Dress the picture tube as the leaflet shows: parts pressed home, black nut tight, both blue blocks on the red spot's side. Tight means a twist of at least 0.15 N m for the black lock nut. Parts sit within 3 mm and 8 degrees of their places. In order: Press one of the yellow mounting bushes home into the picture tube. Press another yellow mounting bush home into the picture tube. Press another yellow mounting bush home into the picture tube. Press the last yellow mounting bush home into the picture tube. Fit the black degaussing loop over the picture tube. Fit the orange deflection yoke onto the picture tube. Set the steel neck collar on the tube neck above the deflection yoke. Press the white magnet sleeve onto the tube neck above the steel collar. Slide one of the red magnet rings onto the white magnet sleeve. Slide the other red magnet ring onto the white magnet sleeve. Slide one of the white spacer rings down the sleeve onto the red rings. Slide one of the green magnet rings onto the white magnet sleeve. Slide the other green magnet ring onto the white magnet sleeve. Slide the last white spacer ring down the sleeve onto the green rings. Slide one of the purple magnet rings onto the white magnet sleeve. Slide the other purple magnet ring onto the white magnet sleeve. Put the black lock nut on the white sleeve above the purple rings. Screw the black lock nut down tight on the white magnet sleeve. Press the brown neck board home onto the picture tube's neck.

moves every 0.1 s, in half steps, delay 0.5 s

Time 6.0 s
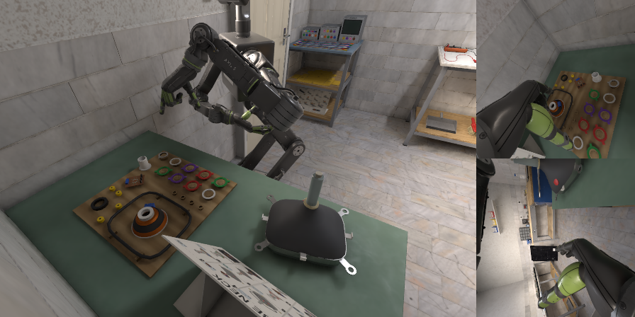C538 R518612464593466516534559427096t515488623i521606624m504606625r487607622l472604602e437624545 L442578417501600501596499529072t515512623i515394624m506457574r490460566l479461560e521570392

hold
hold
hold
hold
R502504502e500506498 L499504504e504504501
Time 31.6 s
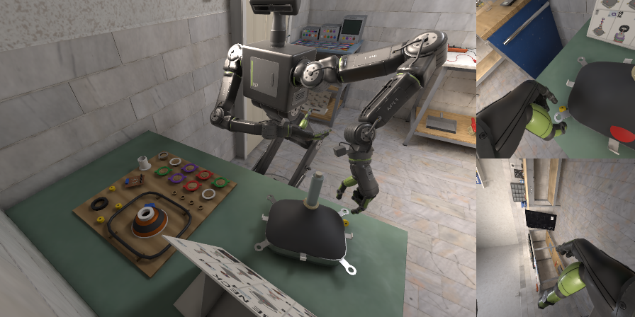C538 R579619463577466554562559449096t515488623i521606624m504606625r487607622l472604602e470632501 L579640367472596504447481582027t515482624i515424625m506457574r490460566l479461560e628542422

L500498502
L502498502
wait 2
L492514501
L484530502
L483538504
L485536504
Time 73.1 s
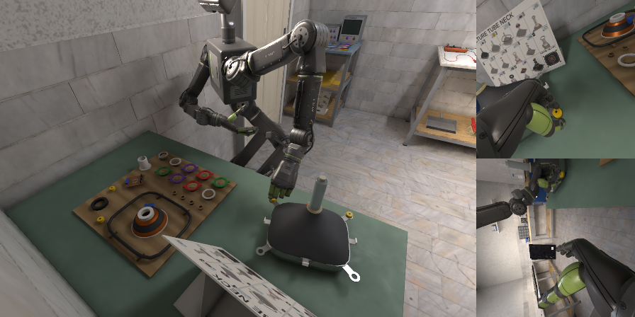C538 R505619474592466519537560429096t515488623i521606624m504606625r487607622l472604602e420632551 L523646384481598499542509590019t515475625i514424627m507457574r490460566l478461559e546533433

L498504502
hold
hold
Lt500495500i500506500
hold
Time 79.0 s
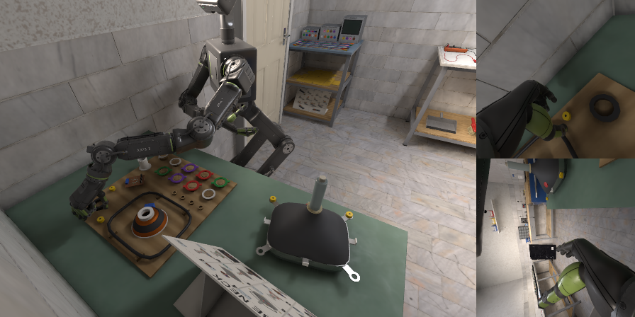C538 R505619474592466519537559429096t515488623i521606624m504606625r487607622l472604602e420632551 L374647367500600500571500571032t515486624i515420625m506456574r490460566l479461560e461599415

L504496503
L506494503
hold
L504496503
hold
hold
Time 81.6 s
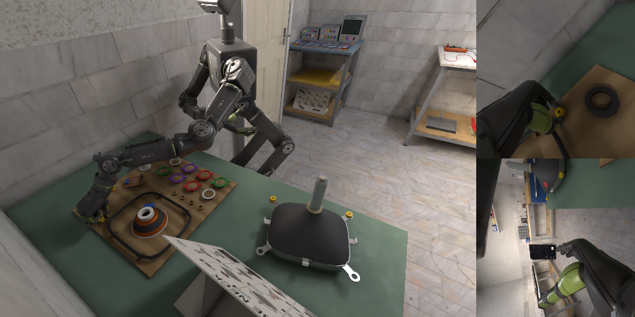C538 R505619474592466519537559429096t515488623i521606624m504606625r487607622l472604602e420632551 L374656368500600500571500571007t515470624i515439625m506456572r490460565l478461558e461602416

L577418495500468500500t501486496m500500497r500500497l500500498
L604432490502456500500m500500497l500500498
L617452488502450498500m500500497r500499497l500499498
L623466485502446498500
L624478483502444498500t502486496i502514495m500499497l500499499
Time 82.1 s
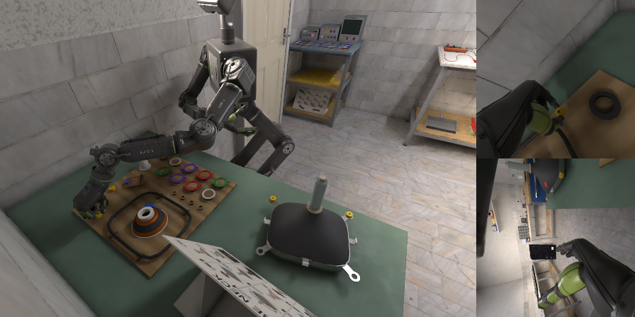C538 R504619474592466519537559429096t515488623i521606624m504606625r487607622l472604602e420632551 L377645367500600499566501575007t515469624i516439625m506456568r491460561l479460555e466599412

L626486481502444498500r499499499l500499499
L626492479500444498500
L627498475500444498500
L627502473502444498500r500499499
L625506471502444500500
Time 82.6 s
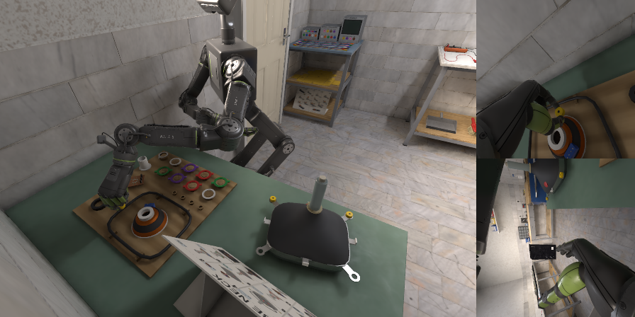C538 R505619474592466519537559429096t515488623i521606624m504606625r487607622l472604602e420632551 L408632363500600500525500597007t515469624i516439625m506456564r491459557l479459552e489594405

L623508471502444500500
L624508469502444498500
L622510467500446498500
L620510466500448498500
L620510464502448498500
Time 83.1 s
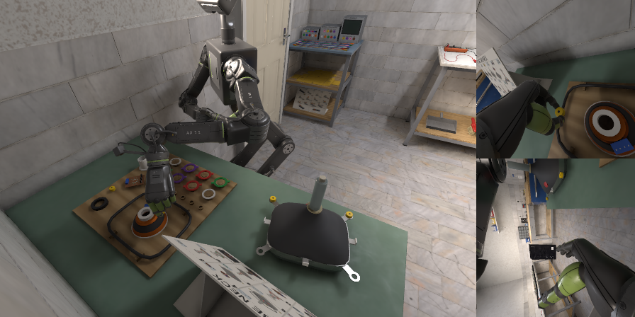C538 R505619474592466519537559429096t515488623i521606624m504606625r487607622l472604602e420632551 L446633354499600500468500595007t516469624i516439625m506455563r490458556l478459551e509583403

L620510464502448498500
L618510464500448500500
L618510464500450500500
L612508465500454498500
L588508474500464498500
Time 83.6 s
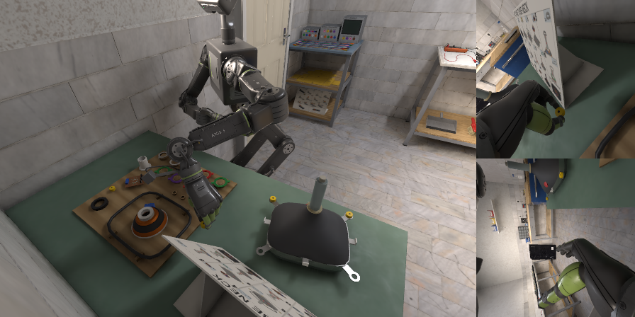C538 R505619474592466519537559429096t515488623i521606624m504606625r487607622l472604602e420632552 L476635345500600500429500571007t516469624i516439625m506455563r490458556l478459551e520568405

L561510486500476498500
L531506496500488498500
hold
hold
hold
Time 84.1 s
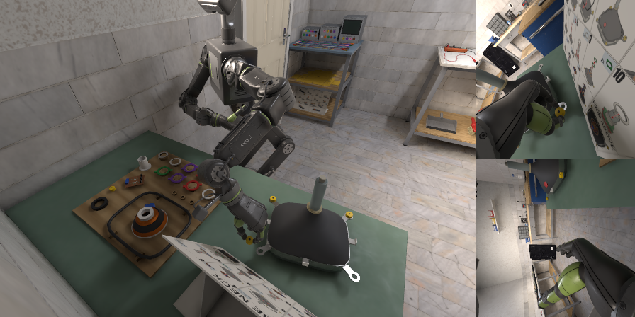C538 R505619474592466519537560429096t515488623i521606624m504606625r487607622l472604602e420632552 L508639335500600500405500532007t516469624i516439625m506455563r490458556l478459551e521565406

hold
hold
hold
L498498502
hold
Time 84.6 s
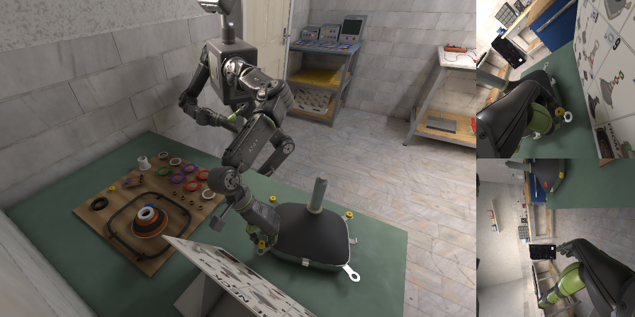C538 R505619474592466519537559429096t515488623i521606624m504606625r487607622l472604602e420632552 L510639334500600500404500529007t516469624i516439625m506455563r490458556l478459551e521566406

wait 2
L497518506
L497538508
L499538506
L499526504
L500512502
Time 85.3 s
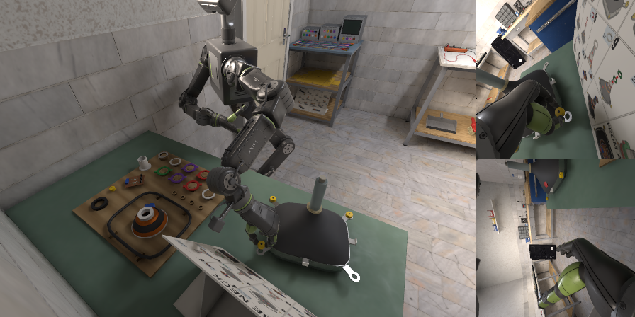C538 R505619474592466519537559429096t515488623i521606624m504606625r487607622l472604602e420632552 L510640334501600500404500529007t516469624i516439625m506455563r490458556l478459551e521566406

hold
hold
hold
Lt501493498i501507498
Lt501500500i500501500
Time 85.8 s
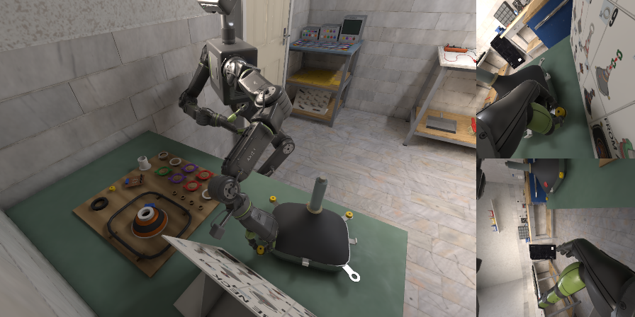C538 R505619474592466519537559429096t515488623i521606624m504606625r487607622l472604602e420632552 L509648335501600501404500529007t515469624i515439625m506455563r490458556l478459551e520570405

Lt500502500i500498500
Lt500504500i500496500
Lt500504500i500496500
Li500496500m500500501r500500501
Lt500501500m500500502r500501502l500501504
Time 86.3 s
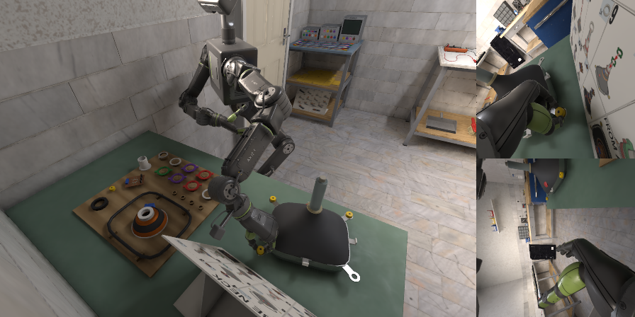C538 R505619474592466519537559429096t515488623i521606624m504606625r487607622l472604602e420632552 L509648335501600500404500529008t515470624i515439626m506455563r490458556l478459551e520570405

Lm500501506r500501506l500501503
L497490504i499499500m500500506l501503504
L494476503m500500504l501501504
L485474506i500499500m500500502r500500502l500501504
L472486510m500500502r500500502
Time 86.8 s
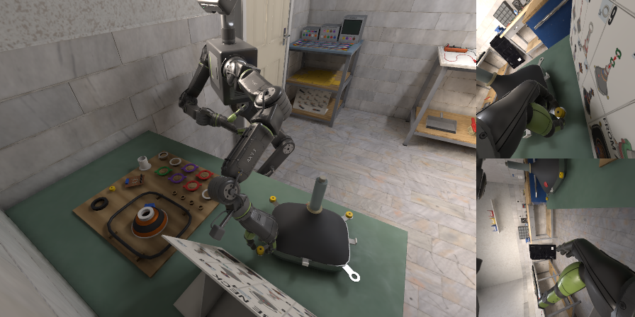C538 R505619474592466519537559429096t515488623i521606624m504606625r487607622l472604602e420632552 L509648335500600500404500529016t515475624i515433625m506455564r490459558l478459553e520570405

L470500512m500500502r500500502l500500502
L483510508m500500502r500500502
L494516503m500500502
L495524503m500500502r500501501
L494528503
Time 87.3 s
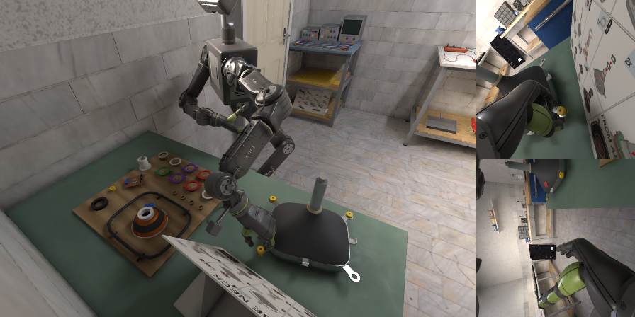C538 R505619474592466519537559429096t515488623i521606624m504606625r487607622l472604602e420632552 L505644336500600500404500529016t515475624i515431626m507456570r490459564l478461559e520570405

Lm500500502
hold
Li500499501
hold
L491528505
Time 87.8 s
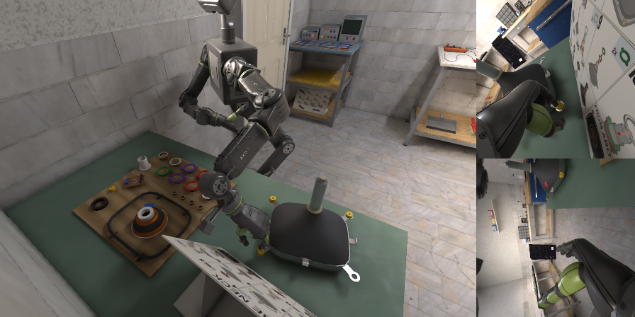C538 R505619475592466519537559428096t515488623i521606624m504606625r487607622l472604602e420632551 L504646336502600499404502528015t515475624i515433625m507456573r490460566l478461560e518573405

L489536505
L489540505503502505500i500498501
Li500497502
L491532505
L494514503
L496502501i500497502
L498494502i500497501
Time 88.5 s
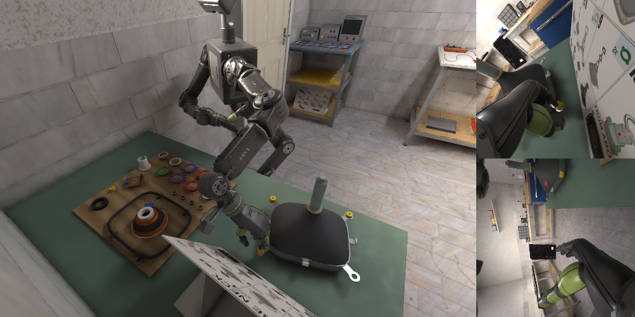C538 R505619475592466519537559428096t515488623i521606624m504606625r487607622l472604602e420632551 L504646336503600498404503528015t515475624i515433624m507456574r490460566l478461560e518574404

L508490499
L527490496
L531500496i500500499
L519516497i500502499
L506520499
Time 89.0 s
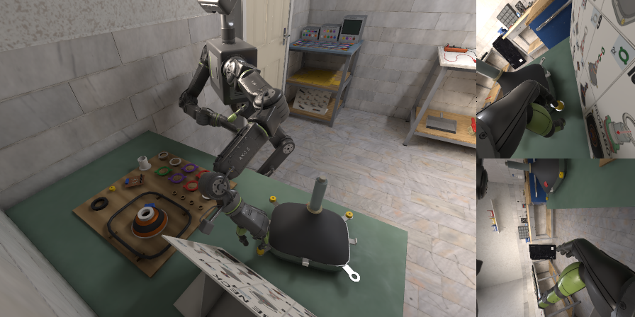C538 R505619474592466519537560429096t515488623i521606624m504606625r487607622l472604602e420632551 L504645336502600500404502529016t515475624i515432626m507456574r490460566l478461560e519572405

L502512500
hold
hold
hold
hold
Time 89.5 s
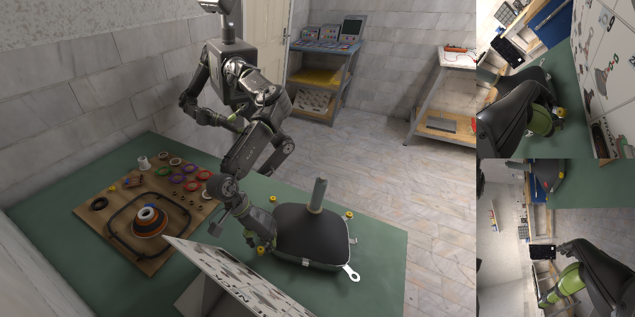C538 R505619474592466519537559429096t515488623i521606624m504606625r487607622l472604602e420632552 L509647334500600500404500529016t515475624i515431626m507456574r490460566l478461560e519571405

L499496504t500496500i500505500
L499498506
L501498506t500496500i500506500
Lt500496500i500506500
Li500501499
Li501505498
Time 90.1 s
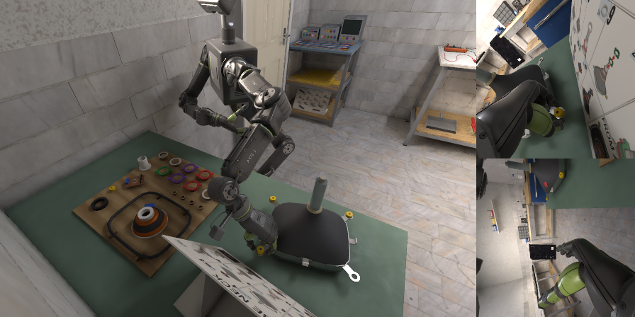C538 R505619474592466519537559429096t515488623i521606624m504606625r487607622l472604602e420632552 L509648334500600500404500529015t515474624i515433626m507456574r490460566l478461560e519571405

L499494504t501494498i501509497m500501498r500499498l500500498
L499490504t501490497i502514496m500500497r500500497l501500497
Lt501492497i501510497m500500497r500500497
Lt500496499i501506499m500500497r500500497l501499497
Lt500497499i501504499m500500497r500500497
Lm500500497l500499498
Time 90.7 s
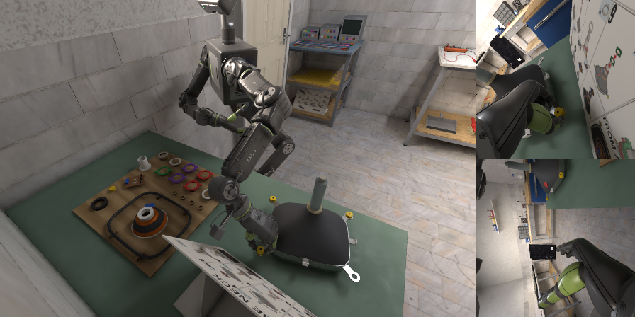C538 R505619474592466519537559429096t515488623i521606624m504606625r487607622l472604602e420632552 L509648335501600500404500529008t515470624i515438625m507456573r490460564l478461558e520570405

Lm500500497r500499498
L500494502
Lt500498499i500503499m500500499r500499500
Lt500500501i500500501m500500502r500501501
Lt500502500i500498500m500500502
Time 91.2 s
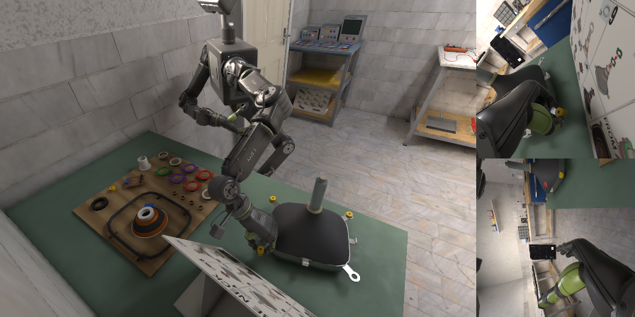C538 R505619474592466519537559429096t515488623i521606624m504606625r487607622l472604602e420632552 L509648335500600500404500529008t515470624i516437626m507456568r490460560l479460555e520569405

Lt500504500i500496500
L500480502t500510500i500489499m500500502r500500501l500500502
L500452500500502500500t500513500i500485500r500500502l500501503
L474440512500514500500t500511500m499501503l500502503
L429450534500536500500m499500504r500500502l500501503e515466508
L394462548500552500500i499499500r500500502e515480508
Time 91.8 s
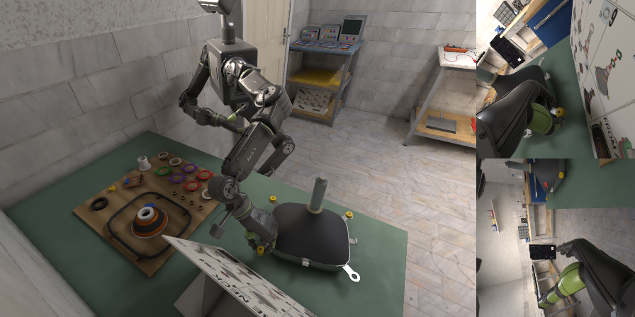C538 R505619474592466519537559429096t515488623i521606624m504606625r487607622l472604602e420632552 L509647335500600500404500529011t515472624i516435626m507456569r491460560l479460554e520569405

L382472548500556500500
L379480543500554500500r500500502
L375486539500552502500l500500501
L375488539500550502500r499500502
L375490539500548500500
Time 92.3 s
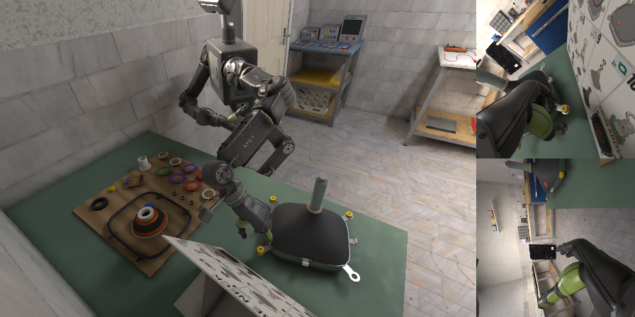C538 R505619474592466519537559429096t515488623i521606624m504606625r487607622l472604602e420632552 L499636339500600500411500546031t515485624i516421626m506457573r491460563l479461558e523561407

L377494541498544500500
L377496543498542502500
L377498543500538502500
L378500545500536502500
L380502550500534502500e419552505
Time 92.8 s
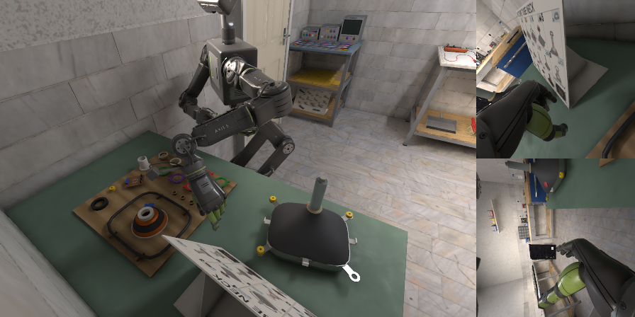C538 R505619474592466519537559429096t515488623i521606624m504606625r487607622l472604602e420632552 L462632351501600500448500585032t515486624i515421626m506456574r490460566l478461560e518572404

L384504552500530500500e416540508
L385506556498526500500
L386510561498524502500
L388510563500520502500
L390512565500516502500
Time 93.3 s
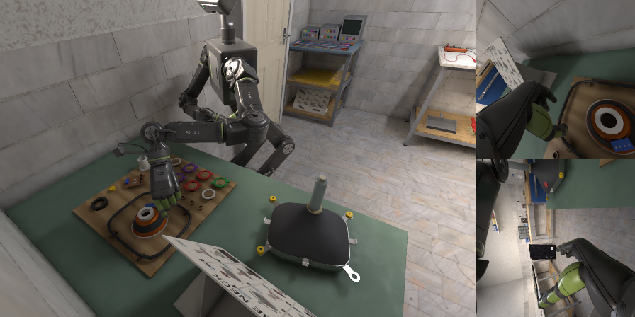C538 R505619474592466519537559429096t515488623i521606624m504606625r487607622l472604602e420632552 L428633364500600500482500598032t515486624i515421626m506456574r490460566l478461560e498592404

L393514570500514502500
L397518572500512502500
L402522577
L408526580500504500500e414504554
L423530570e430500551
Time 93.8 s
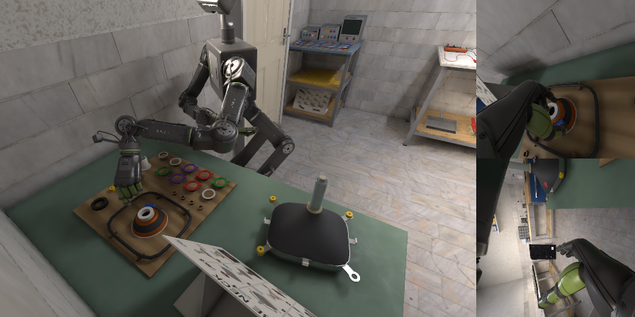C538 R505619474592466519537559429096t515488623i521606624m504606625r487607622l472604602e420632551 L396636380500600500503500600032t515486624i515421626m506456574r490460566l478461560e472600411

L450532552498500502500
L475524533
L492510515
hold
hold
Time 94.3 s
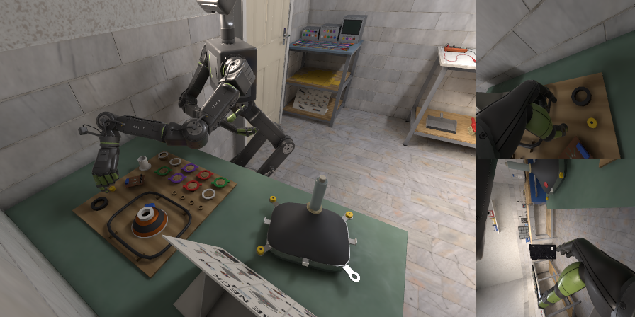C538 R504619474592466519537559429096t515488623i521606624m504606625r487607622l472604602e420632551 L370644401501600500509500600032t515486624i515421626m506456574r490460566l478461560e449603425

hold
L502498502
hold
L504498503
hold
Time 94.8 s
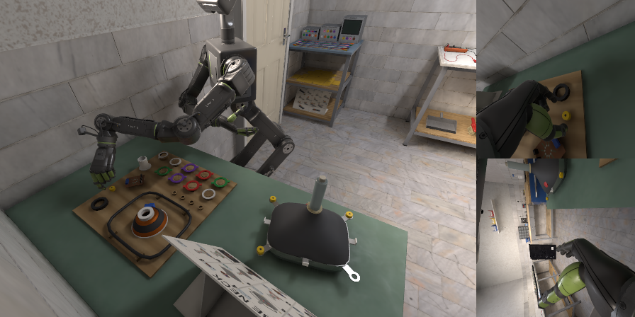C538 R505619474592466519537559429096t515488623i521606624m504606625r487607622l472604602e420632551 L367647405500600500509500600032t515486624i515421626m506456574r490460566l478461560e446604428

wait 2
L502508502t500495500i500505500
L501518504
L501522504t500495500i500506500
L501522504t500496500i500506500
L501524504t500496500i500506500
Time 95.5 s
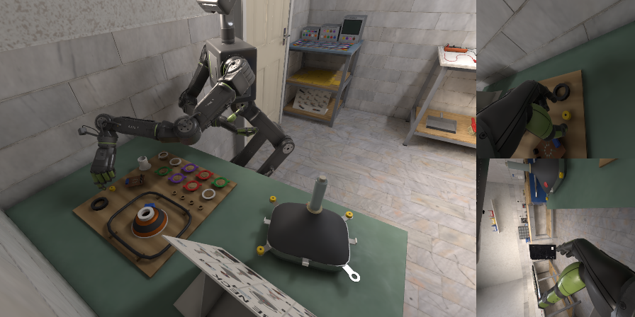C538 R505619474592466519537559429096t515488623i521606624m504606625r487607622l472604602e420632551 L367647405500600500509500600032t515486624i515421626m506456574r490460566l478461560e446604428

L500522502i500507499
L500512502t500496500i500507499
Lt500496500i500506500
Lt500496500
Lt499496500i500504500
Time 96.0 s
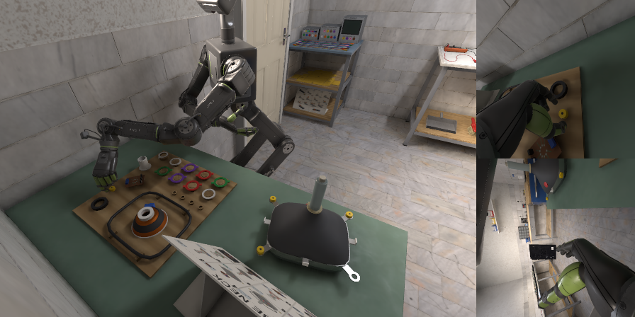C538 R505619474592466519537559429096t515488623i521606624m504606625r487607622l472604602e420632551 L367653405500600500509500600022t515480624i515428626m506456574r490460566l478461560e447607429

Lt499496500i500506500
Lt500496500
Lt500499500i500501500
Lt501494499i501505498m500500499r500500499l501500499
Lt501489497i502511496m500500497r500500497l501500497
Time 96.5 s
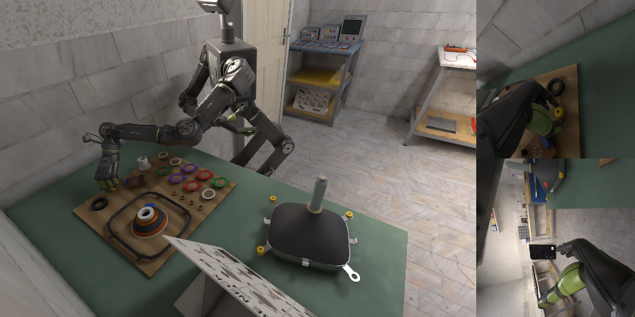C538 R505619474592466519537559429096t515488623i521606624m504606625r487607622l472604602e420632551 L367656405500600500509500600013t515474624i515436626m506456574r490460566l478461560e447608430

Lt501485496i502514495
L502492502m500500497r500500497l501500497
L504466499t501485496i502514495m500500497r500500497l501499497
L512436490500502500500t502485496m500500497
L535420467500510500500m500500497r500500497l500500498
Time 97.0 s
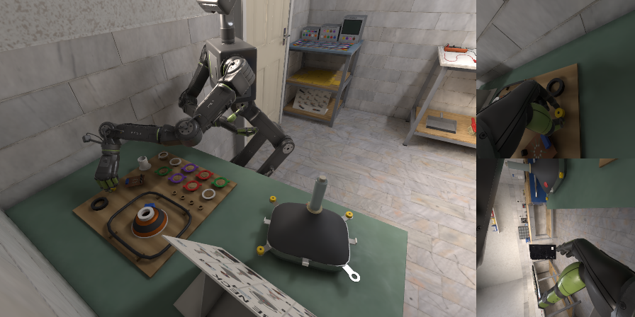C538 R505619474592466519537559429096t515488623i521606624m504606625r487607622l472604602e420632551 L367656405500600500509500600008t515472624i516440625m506456573r490460565l479461559e447608430

L562418444500516500500m500500497r500499497l500500498
L582422437500520500500e585470429
L588424438500520500500m500500497r500499498l500499498e592466434
L589424442500520498500e595464445
L590426446500520498500m500500497r500499498
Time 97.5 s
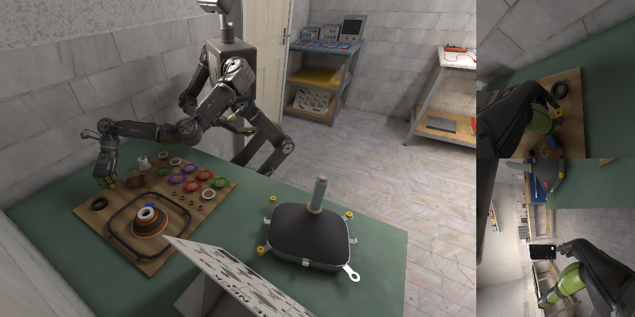C538 R504619474592466519537559429096t515488623i521606624m504606625r487607622l472604602e420632551 L369647403500600500511500599008t515471624i516441625m506456569r490460561l479460555e450604425

L594428449500518500500
L598430451500516500500r500499499l500499499
L599430453500514498500
L601430456500514498500
L603430460500512500500r499498499
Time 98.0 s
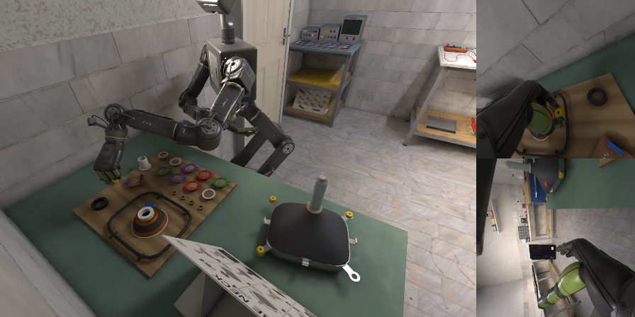C538 R505619474592466519537559429096t515488623i521606624m504606625r487607622l472604602e420632551 L393624384500600500531500595008t515471624i516441625m506455564r490459557l478459552e475595408

L602430462500510500500
L602430464502510500500
L604430466502510500500
L605430468500508498500e590422535
L605428470500506498500e577438539
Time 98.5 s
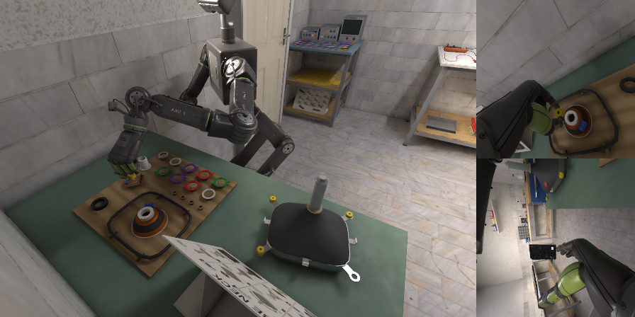C538 R505619474592466519537559429096t515488623i521606624m504606625r487607622l472604602e420632552 L418607371500600499542500591008t515471624i516441625m506455563r490458556l478459551e504581402

L603428472500506500500e567454540
L598434475500506500500e556468536
L579448483
L556464490
L527480496
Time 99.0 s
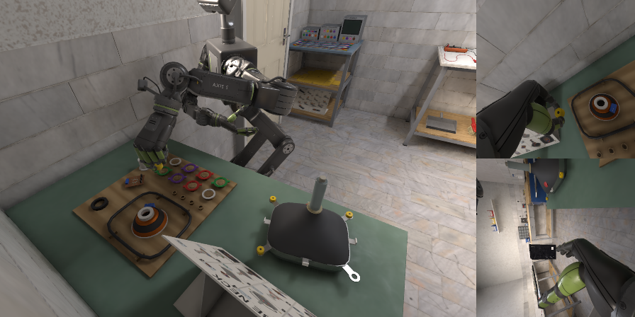C538 R505619474592466519537560429096t515488623i521606624m504606625r487607622l472604602e420632552 L449586360500600500551500586008t515471624i516441625m506455563r489457556l478458551e529560409

L506492499
hold
hold
hold
hold
